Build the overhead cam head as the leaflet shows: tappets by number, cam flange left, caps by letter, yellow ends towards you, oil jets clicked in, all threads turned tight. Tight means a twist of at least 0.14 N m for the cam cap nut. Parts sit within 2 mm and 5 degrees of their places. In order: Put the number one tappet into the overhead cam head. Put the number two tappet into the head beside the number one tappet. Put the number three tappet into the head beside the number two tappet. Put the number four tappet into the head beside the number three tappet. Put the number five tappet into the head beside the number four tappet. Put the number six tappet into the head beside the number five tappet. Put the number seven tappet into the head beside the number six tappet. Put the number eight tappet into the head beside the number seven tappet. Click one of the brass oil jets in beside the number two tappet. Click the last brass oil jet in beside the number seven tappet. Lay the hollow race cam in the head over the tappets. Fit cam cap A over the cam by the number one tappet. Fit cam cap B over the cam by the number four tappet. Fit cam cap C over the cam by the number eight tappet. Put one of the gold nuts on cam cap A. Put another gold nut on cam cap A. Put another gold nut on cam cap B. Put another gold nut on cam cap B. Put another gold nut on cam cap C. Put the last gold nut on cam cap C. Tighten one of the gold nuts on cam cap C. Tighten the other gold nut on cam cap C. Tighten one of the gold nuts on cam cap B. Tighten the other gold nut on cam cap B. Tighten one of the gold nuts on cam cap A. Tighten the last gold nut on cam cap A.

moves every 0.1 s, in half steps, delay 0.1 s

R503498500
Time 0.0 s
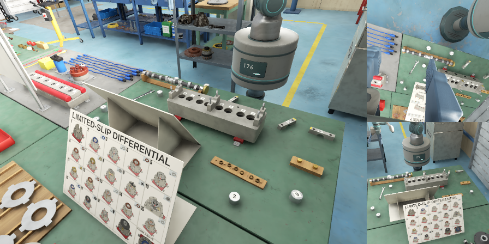C540 R481561538500600500583500444090e570466545

B503497500
B511488500
R500498500 B522477500
B531468500
B537462501
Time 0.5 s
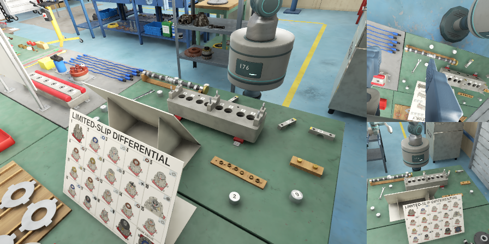C540 R472560536500600500583500444090e563466543

B540460501
B538462500
B532467500
B524475500
B514486500
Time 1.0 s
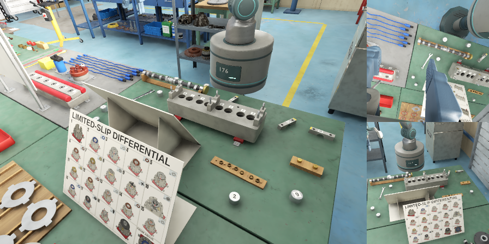C540 R444561531501600500583499444090e536466538

hold
hold
hold
hold
hold
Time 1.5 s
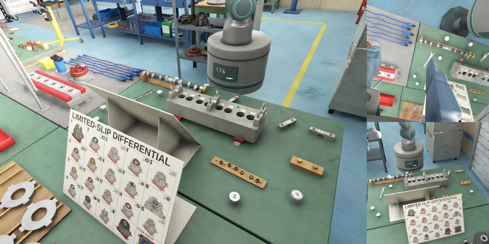C540 R442560530500600500583500444090e531466537

hold
hold
hold
R503504500e496508501
R503514500e496518501
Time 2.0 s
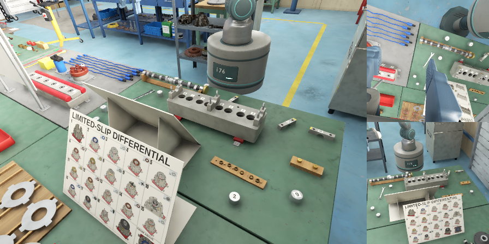C540 R442561530501600500583500444090e531466537

R503526500e497530500
R503536500e497540500
R503546500e494544499
R503548500e494544499
R503546500e494542499
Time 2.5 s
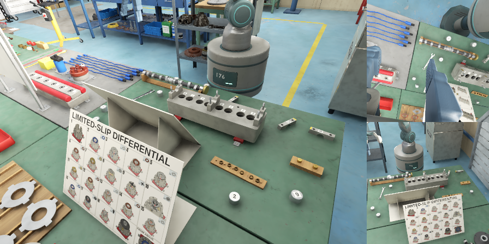C540 R441571530501600500583500444090e530474537

R504538502e497542500
R504536502e498542501
R503536500e497542500
R503540500e497542500
R503540500e497542500
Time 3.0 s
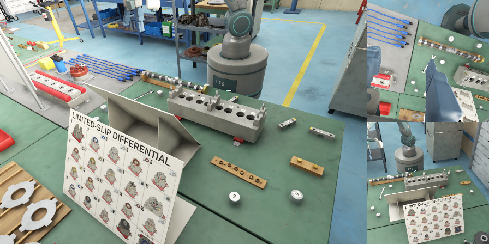C540 R441582530501600500583500444090e530485537

R504536499e497542500
R503534500e499542498
R503538500e497542500
R503538500e497542500
R503538500e497542500
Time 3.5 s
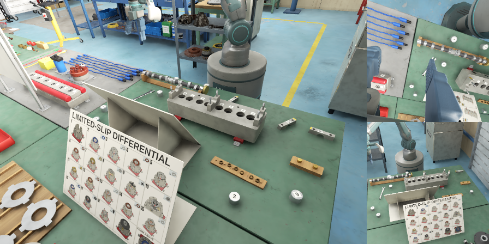C540 R441594530501600500583500444090e530497537

R503538500e497542500
R504538502e497542500
R503532500e500542500
R503520500e503536500
R503508500e500520500
